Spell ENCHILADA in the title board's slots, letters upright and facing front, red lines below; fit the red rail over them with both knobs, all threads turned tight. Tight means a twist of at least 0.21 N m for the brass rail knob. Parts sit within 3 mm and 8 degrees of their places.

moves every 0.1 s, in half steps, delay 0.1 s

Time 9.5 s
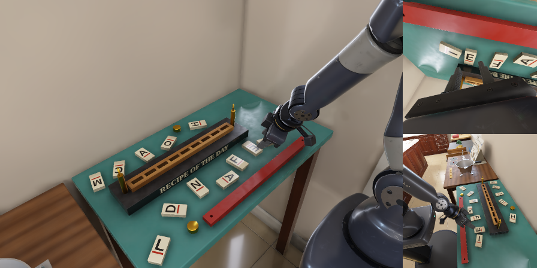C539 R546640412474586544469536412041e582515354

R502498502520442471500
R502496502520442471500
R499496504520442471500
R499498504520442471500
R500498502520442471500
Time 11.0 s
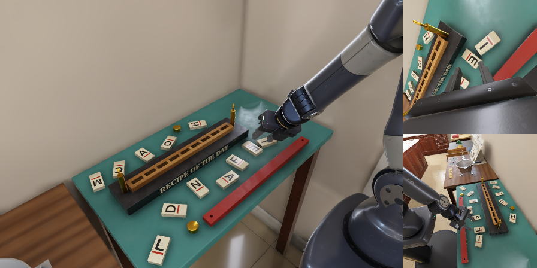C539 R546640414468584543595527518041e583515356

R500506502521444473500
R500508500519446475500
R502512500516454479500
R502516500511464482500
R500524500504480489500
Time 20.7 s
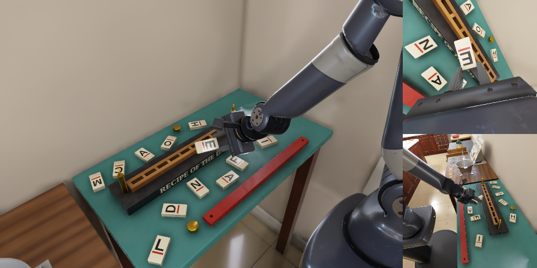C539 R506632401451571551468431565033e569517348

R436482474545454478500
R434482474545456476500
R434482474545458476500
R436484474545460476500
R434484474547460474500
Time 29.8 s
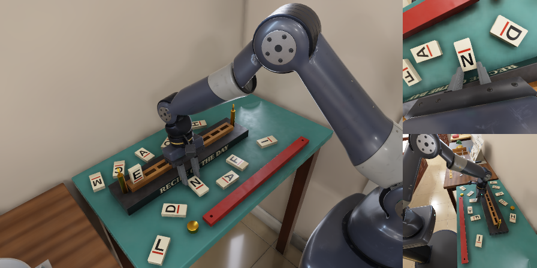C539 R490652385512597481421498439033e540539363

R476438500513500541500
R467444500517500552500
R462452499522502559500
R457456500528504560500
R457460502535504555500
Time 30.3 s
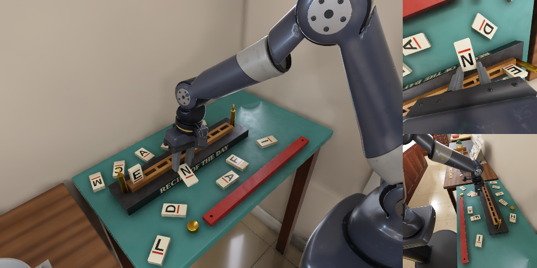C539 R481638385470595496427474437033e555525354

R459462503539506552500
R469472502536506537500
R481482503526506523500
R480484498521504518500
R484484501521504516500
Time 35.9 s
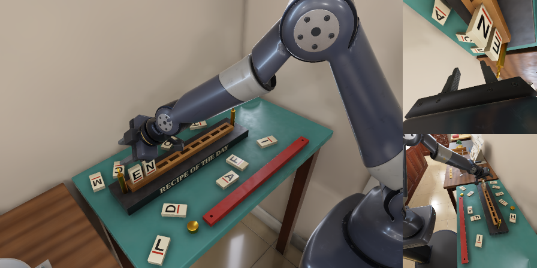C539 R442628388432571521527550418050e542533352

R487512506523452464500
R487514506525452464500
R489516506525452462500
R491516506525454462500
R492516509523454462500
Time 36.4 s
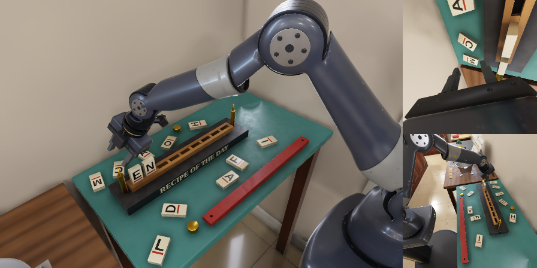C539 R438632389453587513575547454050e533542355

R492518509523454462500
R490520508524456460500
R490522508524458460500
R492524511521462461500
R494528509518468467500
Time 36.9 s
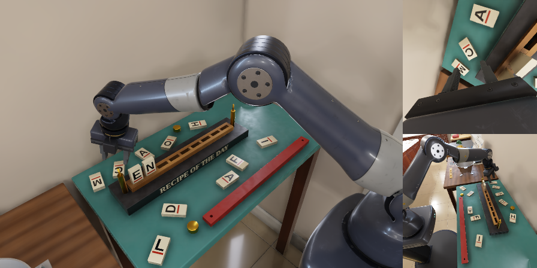C539 R435638392482596519598519499050e521559355

R497532508513476474500
R497534506508486481500
R497530504504494491500
R500522502
R502508500500500500500
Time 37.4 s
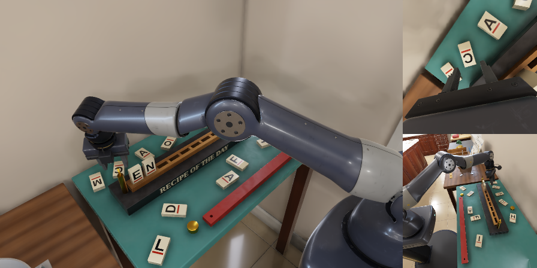C539 R433647394496597525599500516050e515573355

hold
hold
hold
R502506500
R502514500
R500522500
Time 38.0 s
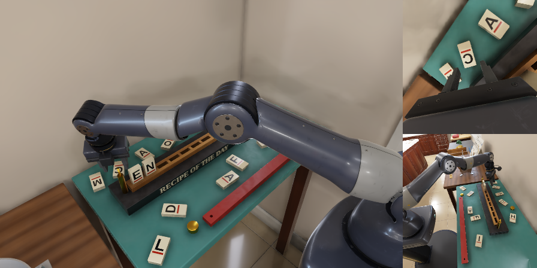C539 R433649394496597525599500516050e514574355

R500526500
R502526500
R502522498
R502516498
R502508500500498500472
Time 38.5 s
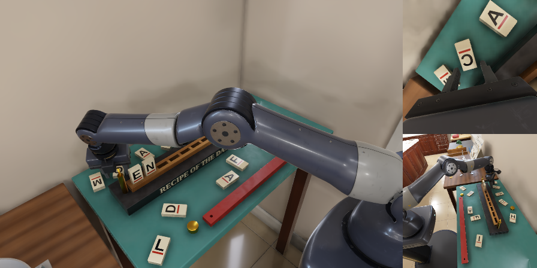C539 R433656393496597525599500516050e513578355

R504502501
hold
hold
hold
R502498500
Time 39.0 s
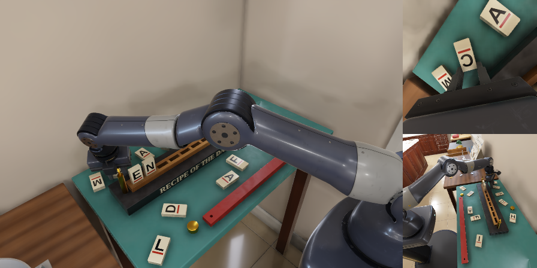C539 R433657394496597525599500516033e513578355

R502496500
R504484501502502502500
R508466501
R519446506499504504500
R531434510497508508500
R543424512493520517500
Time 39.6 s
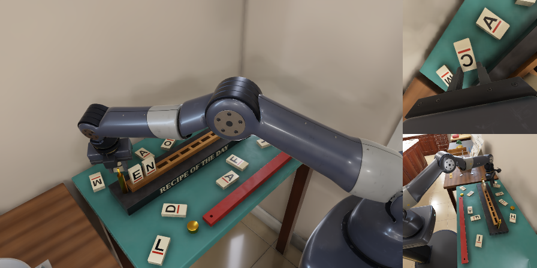C539 R436647395494597525599503513033e517567355

R554420514487530526500
R556426516484538534500
R554434514483542538500
R551444511485544540500
R547450511485546540500
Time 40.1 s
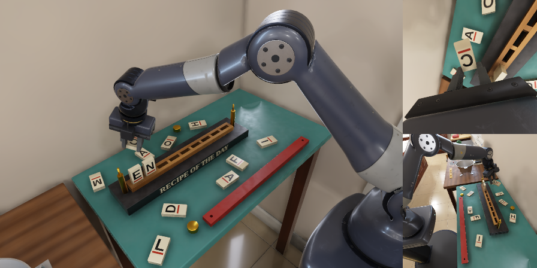C539 R449629399471594518591533476033e537539357

R543456508483548540500
R542460506480548541500
R539464507482548541500
R537468507482548541500
R534472504482548541500
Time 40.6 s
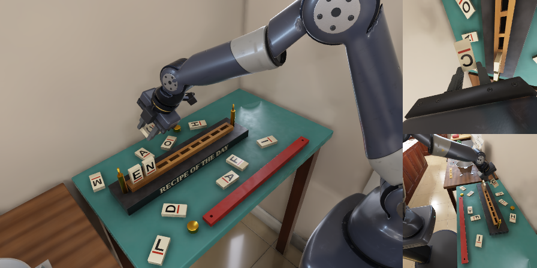C539 R460619401446581522553554434033e554525354

R532474504480548541500
R530476501480548541500
R530480501482548541500
R527484499482546543500
R525486498482546543500
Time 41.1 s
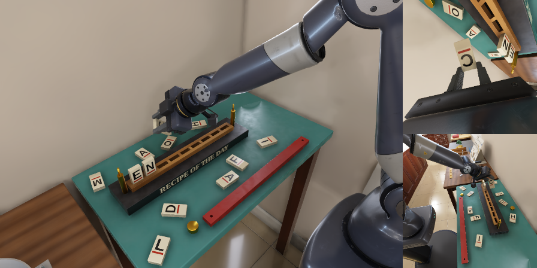C539 R467613401431562538496549413033e562520349

R525492498482546545500
R521496496483546546500
R516504491483544546500
R512510488485544546500
R505520483487540546500
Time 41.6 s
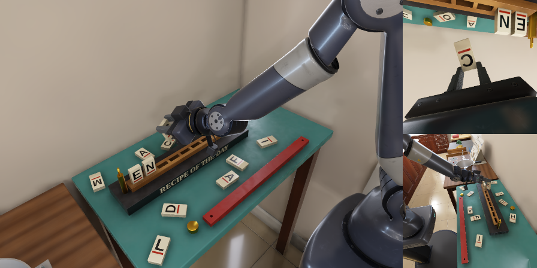C539 R472613400430539560443521420033e558521346

R498528479492536543500
R490538478496528534500
R484542479498516522500
R487538483498508510500
R494528491
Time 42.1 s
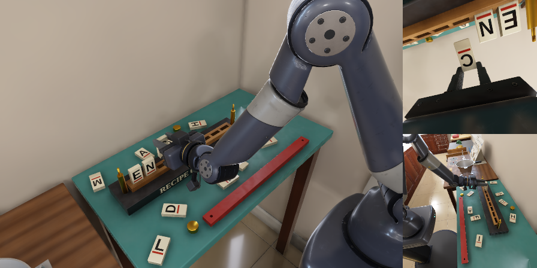C539 R469623394437525573425500434033e541532343

R499514496498498498500
R500504500
R502500502500500500500
R502498500
hold
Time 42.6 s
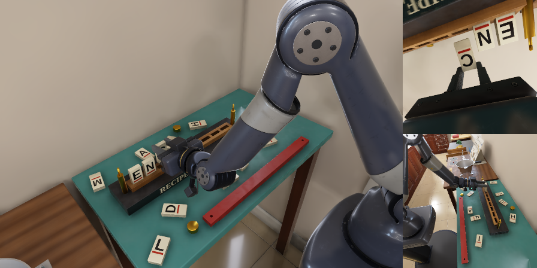C539 R469626394436526573425500434033e539533343

R504498501
hold
R502502502498500502500
R502506502495500503500
R500508502495500503500
R500510500
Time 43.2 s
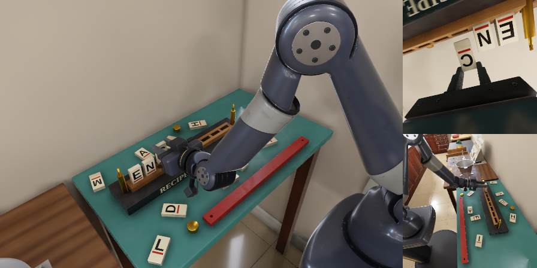C539 R469627394436527572425498434033e539534344

R502510500498500502500
R502510500
R502510500
R502510500
R502508500
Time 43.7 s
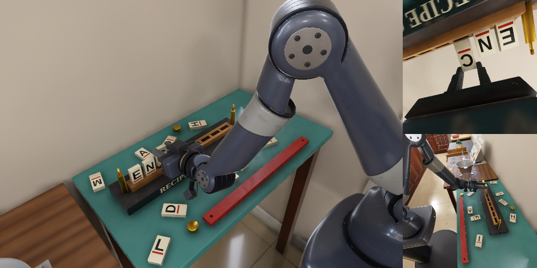C539 R468630394436527572425496434033e536536344

R504508501
R504510501
R502510500
R502510500
R502508500
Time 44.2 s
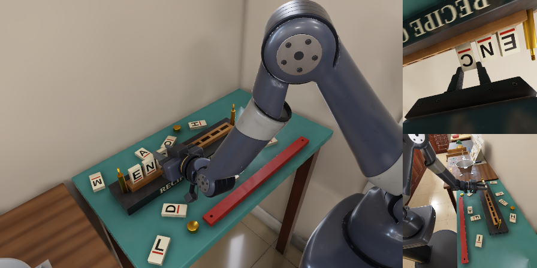C539 R468633394436527572425496434033e534538345

R502506500
hold
hold
R502500500500500500510
R502500500500500500505
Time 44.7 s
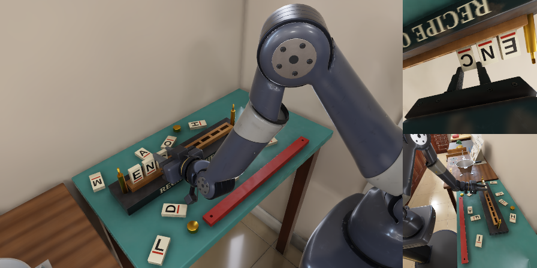C539 R468634394436527572425497434033e534539345

hold
hold
R502496498
R507484497500498502500
R513472498
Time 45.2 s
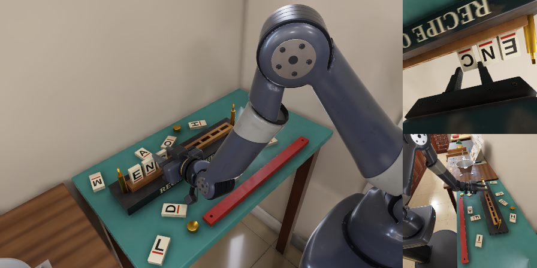C539 R468634394436527572425497434038e534538345

R518468511493494493500
R519474528487488481512
R522484547483482472500
R520498559480478464500
R520506567481474458500
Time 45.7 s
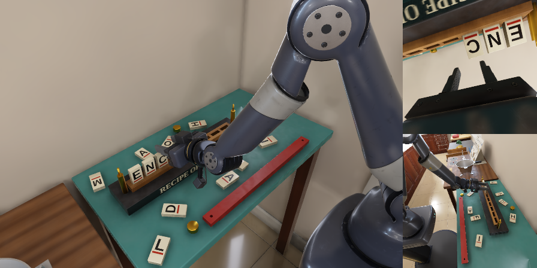C539 R473628401434543561432500427050e549527351

R522510569482470456500
R524514571484468454500
R523516573484466452500
R523518573487464451500
R525520572487462451500
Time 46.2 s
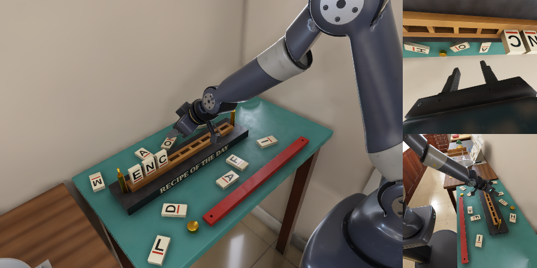C539 R477631420446577534459512409050e556528364

R526520570487462451500
R526518570489464451500
R527518566491466452500
R525518562490470453500
R524518559490474455500
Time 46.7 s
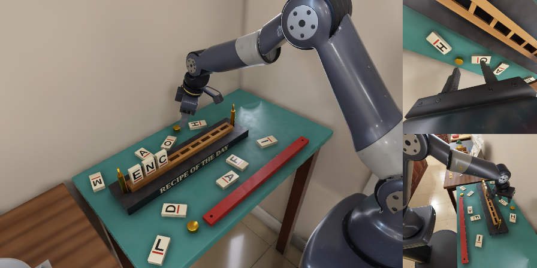C539 R483636439478597512499512401050e548544380

R521518555491478460500
R518518548494482466500
R517520542495486473500
R514522533496492479500
R510526524499496486500
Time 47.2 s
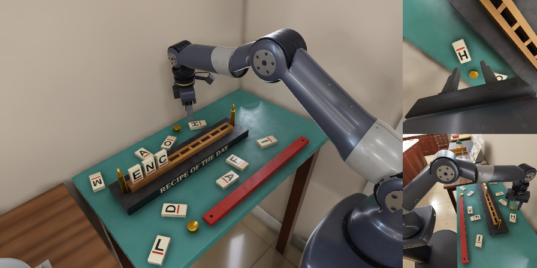C539 R488642453509600503518502402050e539568391

R506526513499498494500
R505524507
R504514503500500500500
hold
hold
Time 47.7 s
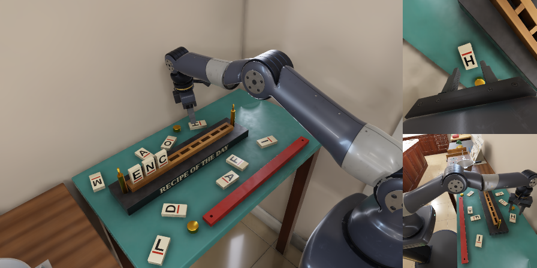C539 R489648456514599503520500402050e538574393

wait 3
R500498498
hold
R500498498
hold
hold
R496504497500498502500
R492510497499498506500
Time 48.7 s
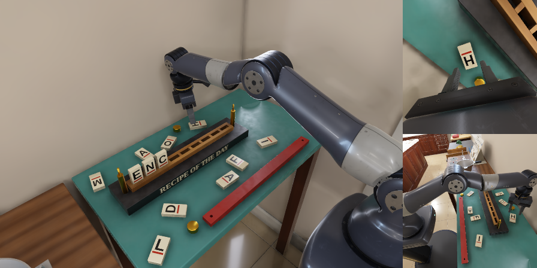C539 R489648455513599503520500402050e538574393

R492520497499496508500
R494526497499496506500
R496530497499498504500
R498528498
R502520498
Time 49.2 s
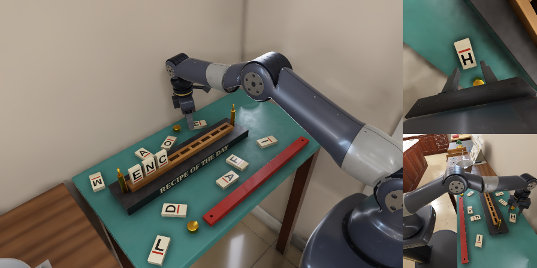C539 R486654455509600502522500403050e537576394

R502510500500500500472
R502504500
hold
hold
hold
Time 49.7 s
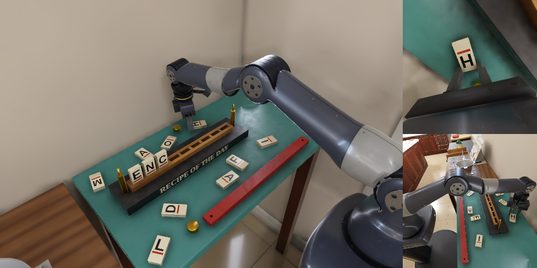C539 R486657455509600502522500403033e537577394

hold
R502494498
R502482498502500502500
R500466498
R499450492503500507500
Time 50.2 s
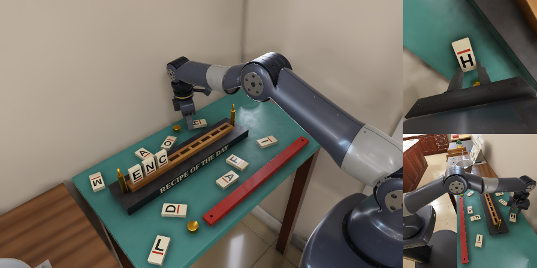C539 R486653455508600503522501403033e538574393

R497438483506504511500
R495436473511510520500
R490442466511514528500
R489448459512520535500
R488454455515524541500
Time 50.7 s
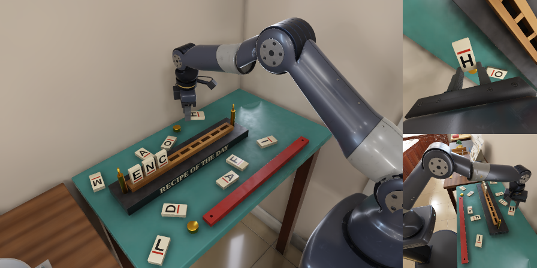C539 R484639447487598512510513401033e546549384

R487456449516528546500
R486458445517532550500
R486462445517534552500
R488464443515532554500
R488466441515532554500
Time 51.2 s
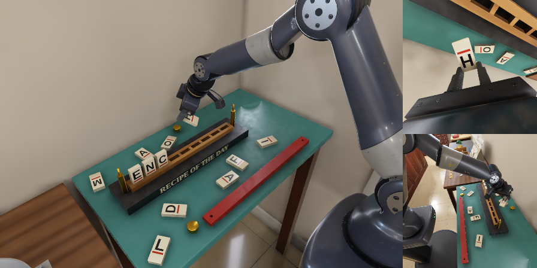C539 R480628433452580535472524407033e557529367

R490468441515532552500
R491472439517532554500
R491474439517530554500
R491476439517526552500
R493480438519524550500
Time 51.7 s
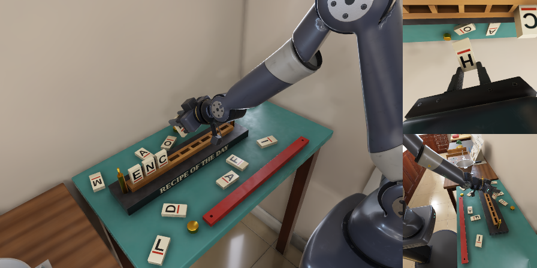C539 R478621416435545561437513423033e556525356

R494486442520520546500
R494492446520516544500
R496500455518512536500
R497510463515508527500
R498518475
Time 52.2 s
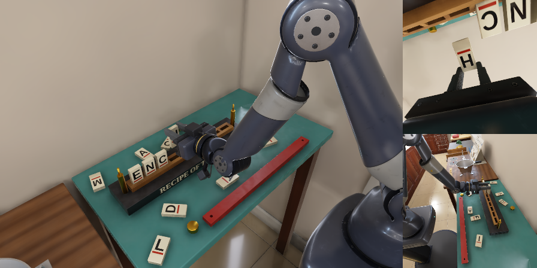C539 R477620403434511574425500434033e540534350

R501522486504502503500
R501512494
R500504500
hold
hold
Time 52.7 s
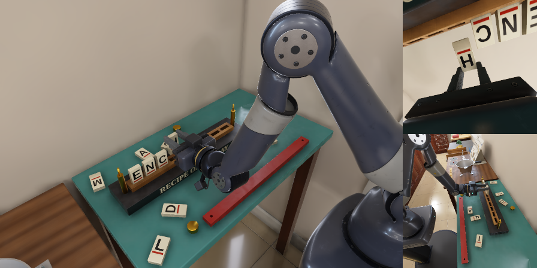C539 R476624401435509575424500434033e536537350

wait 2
R504500501
R502506500498498502500
R502510500
R502510500498500502500
R502510500497500504500
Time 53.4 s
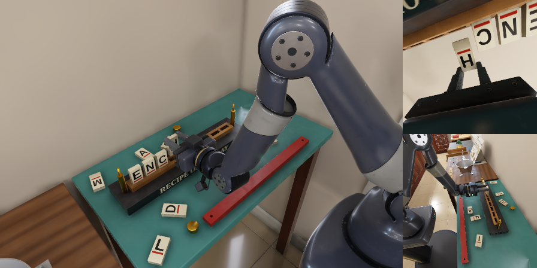C539 R476626401434509575425498434033e535538351

R502510500
R502510502
R502510500498500500500
R502510500
R502510500
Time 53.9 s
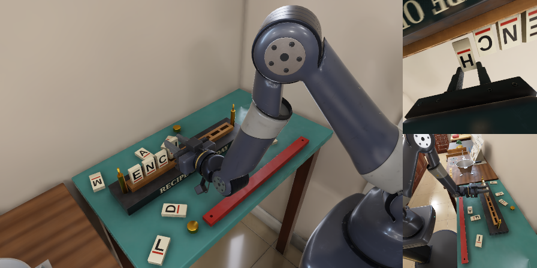C539 R476629402434510574425497434033e533541351

R502510500
R504510499
R502508498
R502508500
R502510500
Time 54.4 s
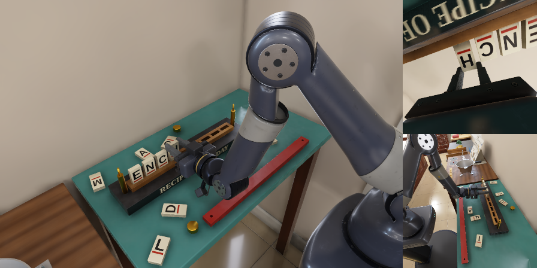C539 R476632402434510574425497434033e531543352

R502510500
R502508500
hold
hold
R502498500500500500510
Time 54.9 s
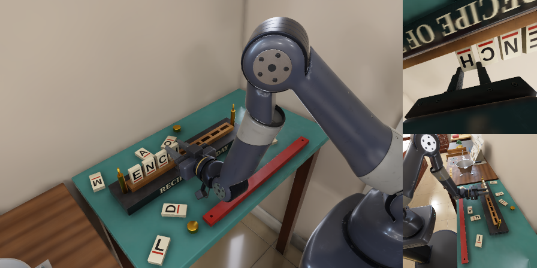C539 R476633402434510574425497434033e530545353

R502500500500500500505
hold
R507490497
R514476492500500502500
R527470495497496493500
